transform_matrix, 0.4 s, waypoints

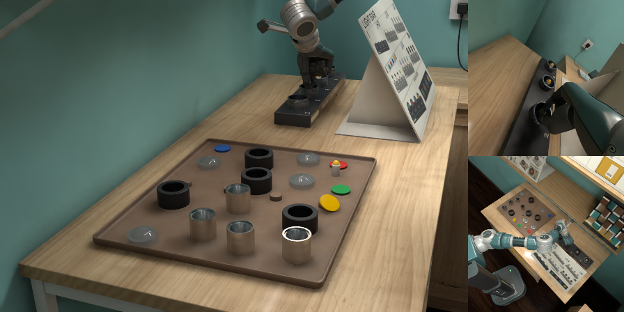R -93 -700 63, -5 -1 -100, -99 -16 5, 1, tips 15 36 124, 16 59 125, 7 45 63, -10 43 56, -22 42 51. Base. Camera 1167 64 494, -71 -58 -39, -62 78 -3
matrix: 0.157 -0.986 -0.052 -0.093 -0.988 -0.157 -0.015 -0.700 0.006 0.054 -0.999 0.063; gripper: 0.001; thumb: 0.015 0.036 0.124; index: 0.016 0.059 0.125; middle: 0.007 0.045 0.063; ring: -0.010 0.043 0.056; little: -0.022 0.042 0.051
base: 0.000 0.000 0.000

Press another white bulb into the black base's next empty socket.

matrix: 0.161 -0.986 -0.051 -0.092 -0.987 -0.161 -0.006 -0.701 -0.002 0.051 -0.999 0.059; gripper: 0.000; thumb: 0.020 0.068 0.108; index: 0.023 0.026 0.107; middle: 0.007 0.045 0.062; ring: -0.010 0.044 0.056; little: -0.021 0.041 0.051
